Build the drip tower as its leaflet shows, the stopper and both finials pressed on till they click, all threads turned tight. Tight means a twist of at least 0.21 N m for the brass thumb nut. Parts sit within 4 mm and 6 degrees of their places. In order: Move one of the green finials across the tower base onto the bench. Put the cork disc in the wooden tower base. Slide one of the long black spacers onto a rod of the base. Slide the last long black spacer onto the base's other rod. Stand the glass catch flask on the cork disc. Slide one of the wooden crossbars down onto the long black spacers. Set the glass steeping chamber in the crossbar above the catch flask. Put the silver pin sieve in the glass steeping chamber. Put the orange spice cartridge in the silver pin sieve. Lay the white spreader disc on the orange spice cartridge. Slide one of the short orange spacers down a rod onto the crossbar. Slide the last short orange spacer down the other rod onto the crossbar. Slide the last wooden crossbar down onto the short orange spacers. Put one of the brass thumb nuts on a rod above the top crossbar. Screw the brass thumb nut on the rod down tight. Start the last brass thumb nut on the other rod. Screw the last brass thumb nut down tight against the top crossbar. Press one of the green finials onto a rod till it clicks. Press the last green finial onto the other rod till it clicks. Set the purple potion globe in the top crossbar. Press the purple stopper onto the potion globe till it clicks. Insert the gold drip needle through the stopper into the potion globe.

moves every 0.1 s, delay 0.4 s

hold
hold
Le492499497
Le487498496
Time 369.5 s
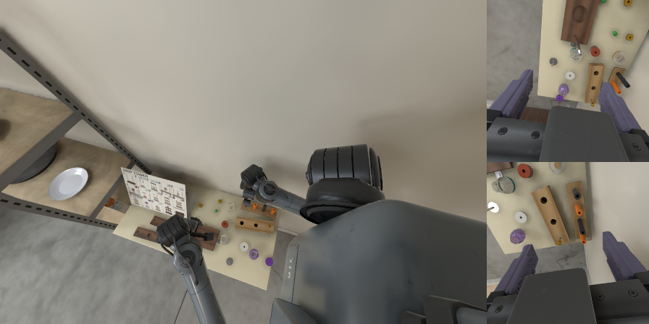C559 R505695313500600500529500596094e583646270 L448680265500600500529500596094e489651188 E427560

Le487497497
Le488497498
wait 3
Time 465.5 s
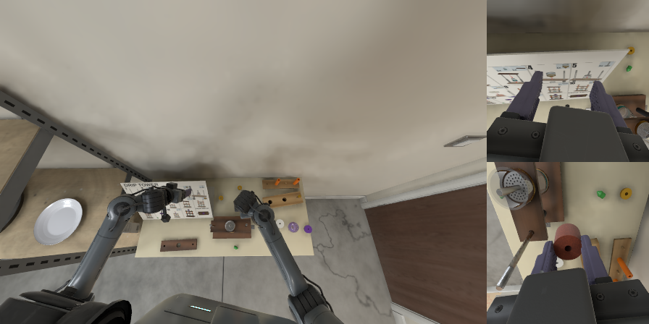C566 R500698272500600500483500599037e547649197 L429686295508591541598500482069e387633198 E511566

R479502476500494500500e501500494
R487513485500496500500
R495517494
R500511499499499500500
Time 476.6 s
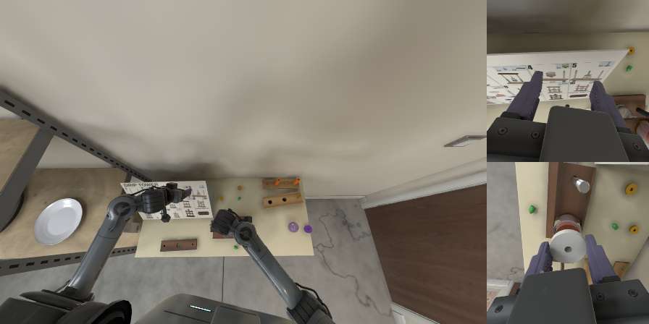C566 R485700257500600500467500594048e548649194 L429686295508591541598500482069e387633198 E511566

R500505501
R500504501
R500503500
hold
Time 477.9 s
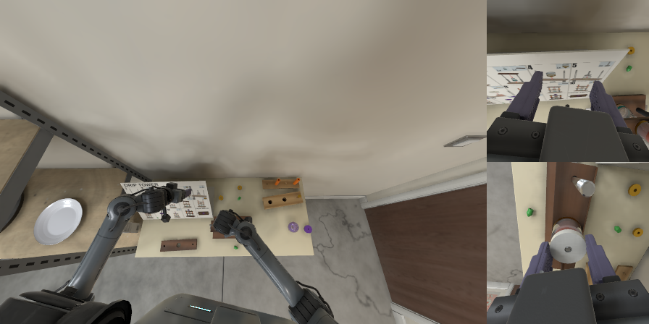C566 R485706257499600500468500595048e550649195 L429686295508591541598500482069e387633198 E511566

R500501500500500500514
hold
hold
hold
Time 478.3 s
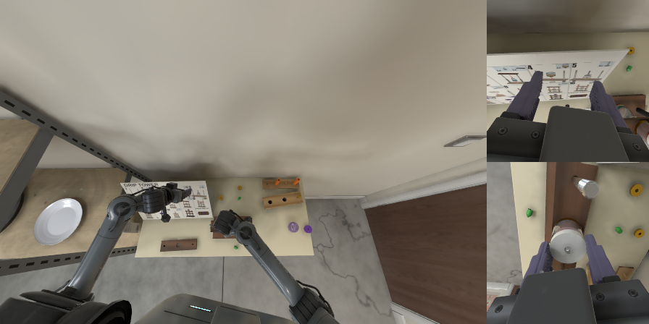C566 R485707257499600500468500595048e550649195 L429686295508591541598500482069e387633198 E511566

hold
hold
R500493500500500500477
R500481500
R502476506501503501500
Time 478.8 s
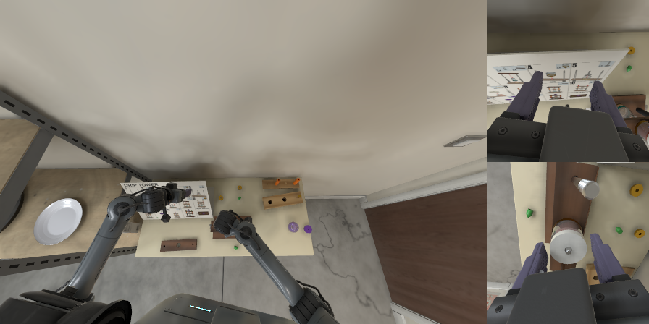C566 R485707257500600500468500595062e550649195 L429686295508591541598500482069e387633198 E511566

R508480517504509501500
R514488526506514502500
R518497531507516503500
R521503531507517504500
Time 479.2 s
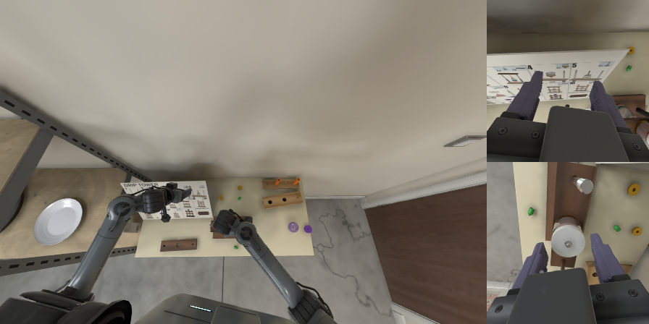C566 R485702257499600500468500595062e549649194 L429686295508591541598500482069e387633198 E511566

R523506530507516504500
R524508528506516505500
R525510527506516505500
R526511525507516506500
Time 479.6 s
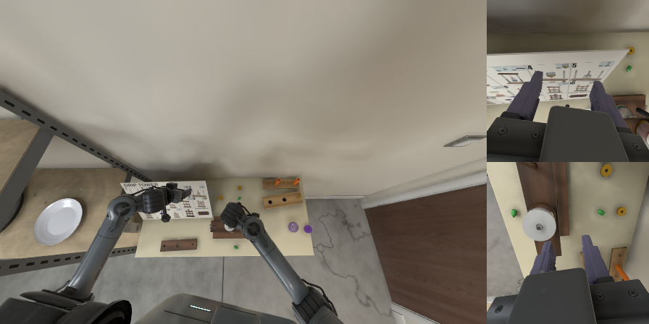C566 R492699270496599511492489599039e554649197 L429686295508591541598500482069e387633198 E511566

R528511524507516506500
R528512522506516506500e508500492
R528512521506515507500e504500490
R528513519506515508500
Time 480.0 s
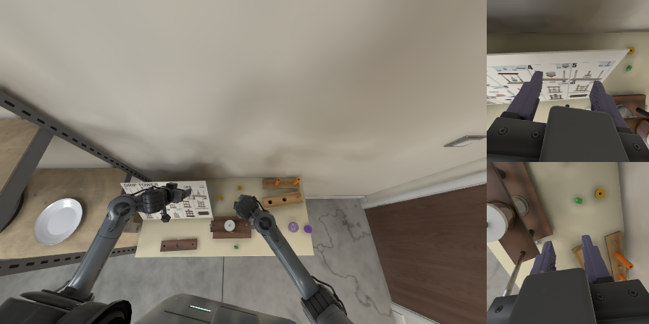C566 R502702281493598520514481597039e559649198 L429686295508591541598500482069e387633198 E511566

R530513519506515508500
R530513517505515508500
R530512517505515508500
R531513516505515509500
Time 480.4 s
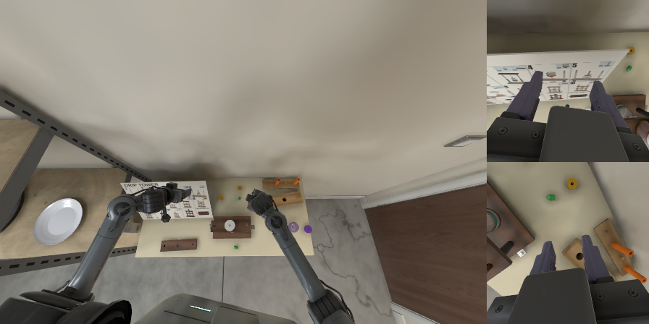C566 R514707291488594531539476589039e563649195 L429686295508591541598500482069e387633198 E511566

R531513515505515509500
R531513514505514509500
R531514514505514510500
R531514514505514511500
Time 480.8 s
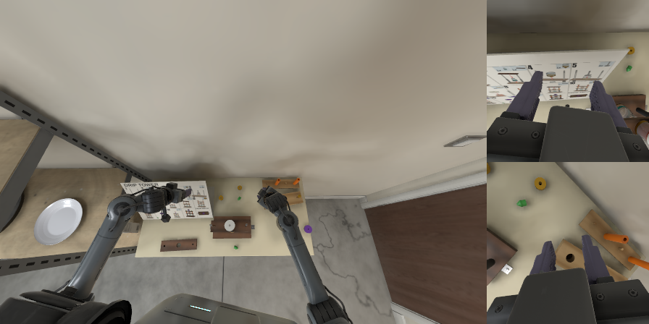C566 R528713299485590541561476575039e562649191 L429686295508591541598500482069e387633198 E511566

R530514514504514511500
R530515515504513511500
R529516516504513511500
R524516516504512510500
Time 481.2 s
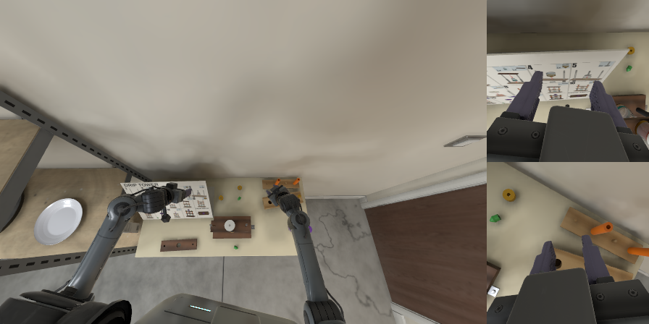C566 R543720306481583552581483556039e558650191 L429686295508591541598500482069e387633198 E511566

R516515515503509509500
R508511511502506506500
R503505505501503503500
hold
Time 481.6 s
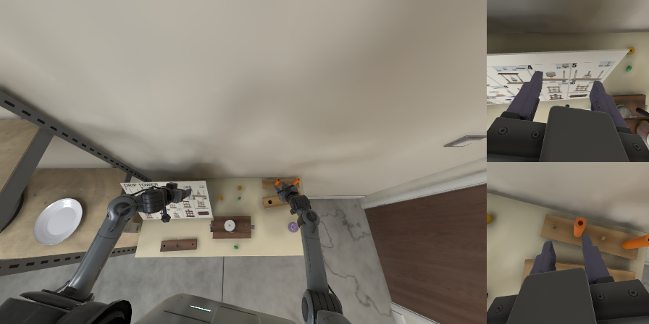C566 R555727313479577561592495538039e558649198 L429686295508591541598500482069e387633198 E511566

hold
hold
R497507506500500499500
R495514512
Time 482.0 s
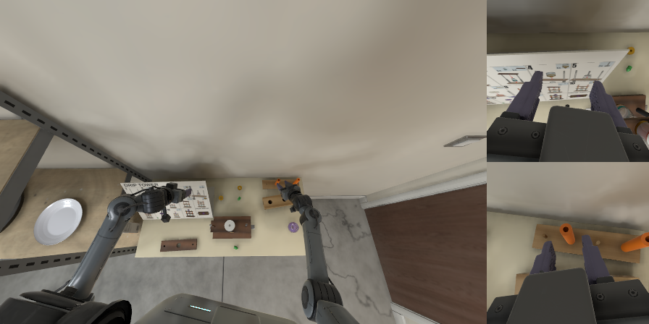C566 R557730316478574563594501533039e559649202 L429686295508591541598500482069e387633198 E511566

R495517516
R495517515
R496514511
R497509507
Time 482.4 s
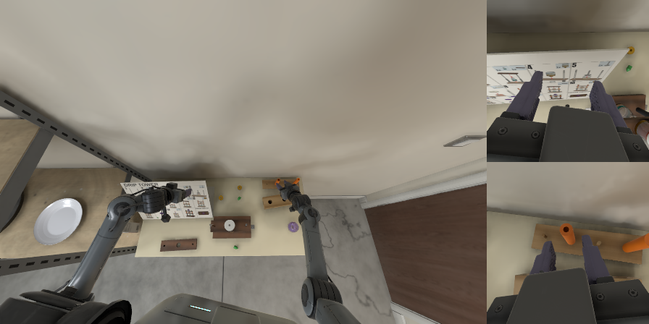C566 R556732317478574563594500533039e559649203 L429686295508591541598500482069e387633198 E511566

R499504503
hold
R501500500
R501500500500500500460
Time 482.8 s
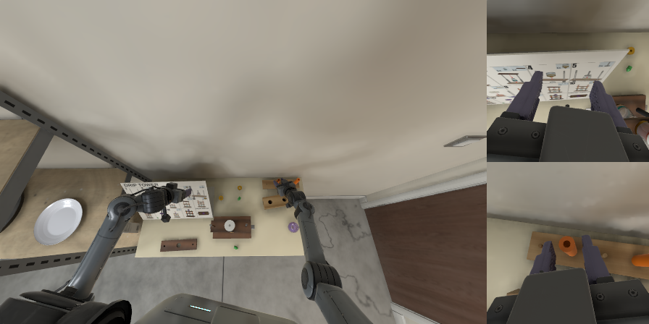C566 R554739323478574563594500533039e560646214 L429686295508591541598500482069e387633198 E511566

hold
R500500500
hold
hold
hold
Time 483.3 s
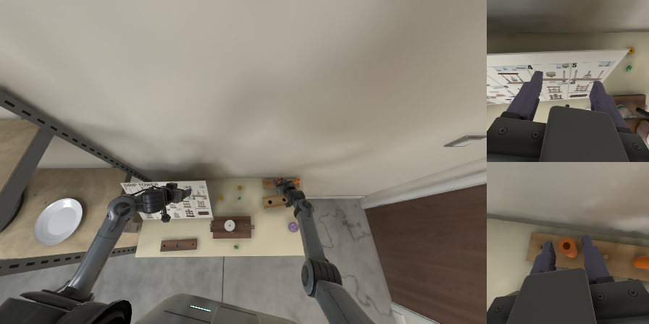C566 R554739324478574563594500533039e560646217 L429686295508591541598500482069e387633198 E511566

hold
hold
hold
hold
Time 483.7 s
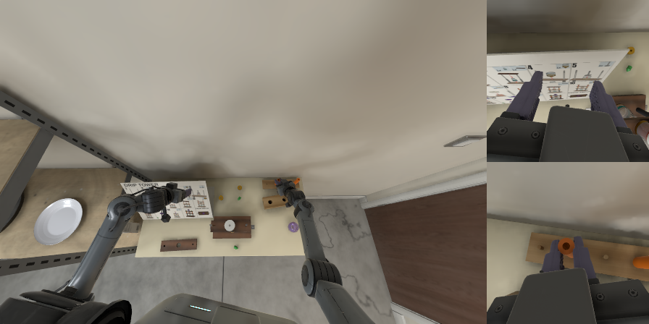C566 R554739324478574563594500533018e560646216 L429686295508591541598500482069e387633198 E511566

R500490500
R499478500
R497472497500499500500
R491470494500497500500
R479469486500496500500e486506471
R468469478500494500500e481505466
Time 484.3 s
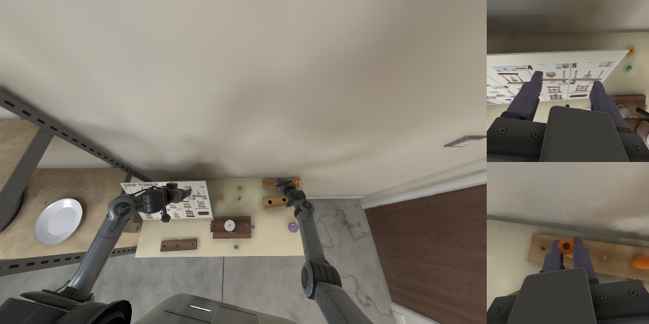C566 R554736324478574563594500533018e560646215 L429686295508591541598500482069e387633198 E511566

R462471473500493500500
R461472472500494500500
R460473472500494501500
R459473472500493501500
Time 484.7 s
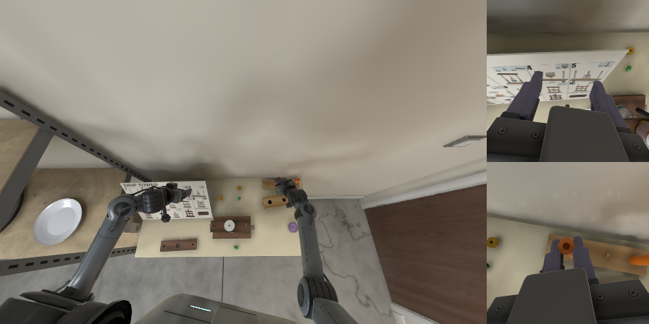C566 R548723319476575562593499537018e556649204 L429686295508591541598500482069e387633198 E511566

R460473472501493500500
R461473472501493500500
R461474471500493501500
R460473472500493501500
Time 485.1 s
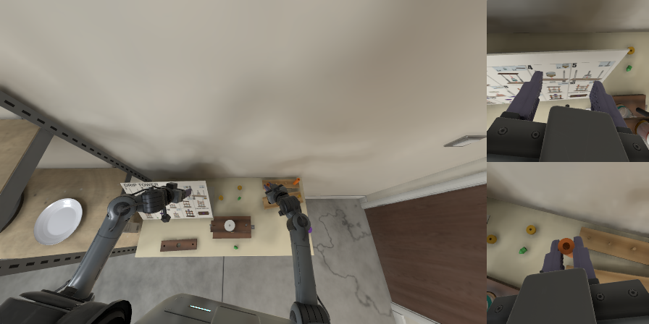C566 R529709305469575559588500547018e547649185 L429686295508591541598500482069e387633198 E511566

R460473472500494500500e490493476
R461473472500494500500
R460473471500493500500
R461473472500493500500
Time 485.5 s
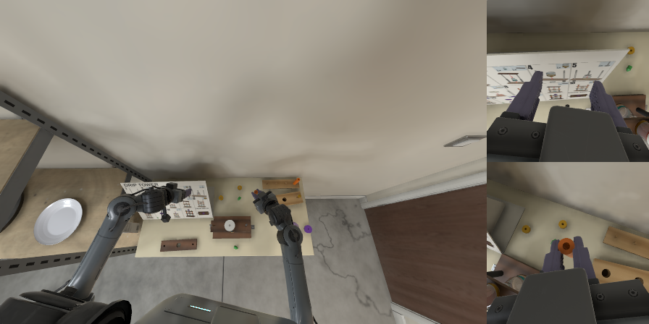C566 R514698293464574556584500555018e544647176 L429686295508591541598500482069e387633198 E511566

R461474472500494500500
R461474472500494500500
R460473471500494500500
R460474472500493500500
